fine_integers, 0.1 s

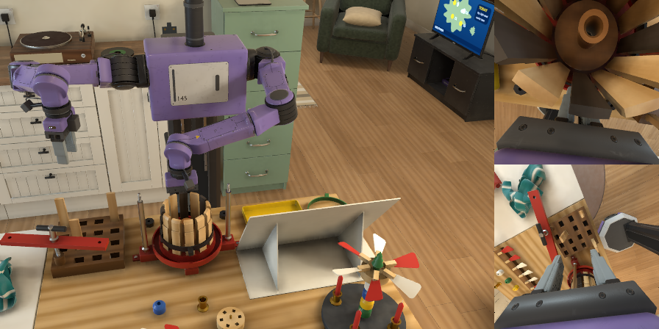R 422 -410 333, 0 0 -100, -96 28 0, 52. L 425 -106 94, 11 -1 -99, -2 -100 0, 13. Base. Camera 1557 -207 1019, -80 22 -56, 24 97 3
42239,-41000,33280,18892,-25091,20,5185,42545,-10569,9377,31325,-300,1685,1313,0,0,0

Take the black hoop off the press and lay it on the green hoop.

42233,-40978,33276,18893,-25090,19,5185,42556,-10590,10112,31326,-301,1686,10,-1,0,1
